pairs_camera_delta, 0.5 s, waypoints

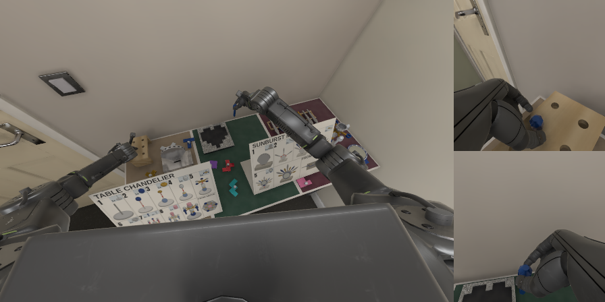R 39 -204 680, -56 29 78, 22 -85 47, 7, tips 14 25 104, 13 53 106, 5 37 56, -8 35 50, -18 34 45. L -502 -15 798, 5 0 100, 100 9 -5, 20, tips 13 -17 105, 13 -62 105, 5 -37 62, -9 -34 55, -18 -33 50. Base. Head -5 61. Camera 781, 0 -48 -88

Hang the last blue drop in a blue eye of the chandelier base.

R: position x=+0 y=+0 z=+0 rotation rx=-0.1 ry=+0.0 rz=+0.3 grip=-7 thumb thumb_x=+0 thumb_y=+5 thumb_z=-1 index index_x=+1 index_y=-6 index_z=-2 middle middle_x=+0 middle_y=+0 middle_z=+0 ring ring_x=+0 ring_y=+0 ring_z=+0 little little_x=+0 little_y=+0 little_z=-1 | L: position x=+0 y=+0 z=+4 rotation rx=-0.1 ry=-0.4 rz=-0.3 grip=-7 thumb thumb_x=+0 thumb_y=-5 thumb_z=+0 index index_x=+0 index_y=+4 index_z=+0 middle middle_x=+0 middle_y=+0 middle_z=-1 ring ring_x=+0 ring_y=+0 ring_z=+0 little little_x=+0 little_y=+0 little_z=+0 | base forward=+0 left=+0 turn_left=-0.1 | head pan=-0.1 tilt=-0.5
